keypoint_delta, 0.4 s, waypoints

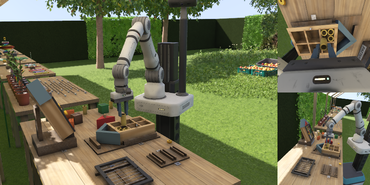R -93 443 1290, 2 100 5, -86 4 -52, 26. Base. Camera 594, -1 25 97, 100 2 0

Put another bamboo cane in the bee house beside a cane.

R491515461487491531532494559 B500500500
